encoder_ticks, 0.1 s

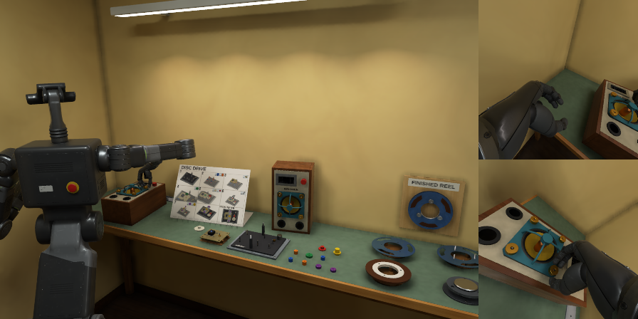R joints 85 54 -99 90 106 -43 -32, 511 -224 159, 0 0 -100, 53 85 0, 27, tips 15 26 125, 24 68 125, 7 68 126, -10 40 65, -21 39 58. L joints 5 23 -9 138 25 -79 67, 403 130 222, 25 -66 -71, -94 -35 0, 29, tips 15 -25 124, 24 -68 125, 6 -69 126, -10 -40 66, -21 -39 60. Torso joints 369. Base. Camera -1505 -610 836, 96 -7 -26, -8 -100 -2
3011,2662,919,3066,3249,1561,1684,27,15,26,125,24,68,125,7,68,126,-10,40,65,-21,39,58,2105,2315,1941,3622,2336,1150,2807,29,15,-25,124,24,-68,125,6,-69,126,-10,-40,66,-21,-39,60,369,0,0,2048

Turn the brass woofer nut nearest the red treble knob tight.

2950,2609,1021,2944,3372,1391,1362,27,15,26,125,24,68,125,7,68,126,-10,40,66,-21,40,59,2103,2315,1941,3620,2336,1152,2807,29,15,-24,124,24,-68,125,6,-69,126,-10,-40,66,-21,-39,60,370,0,0,2048
